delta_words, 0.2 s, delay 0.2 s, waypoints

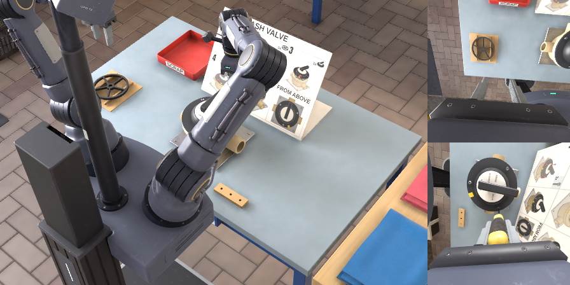R 0 1289 1445, -1 100 0, 39 0 92, 29. L -407 1232 1617, 0 100 0, 76 0 -65, 46. Base. Camera 1540, -4 73 68, 100 5 0

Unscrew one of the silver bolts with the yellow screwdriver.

R down 2 away 2 ccw 57 close 29 L right 0 B500500501
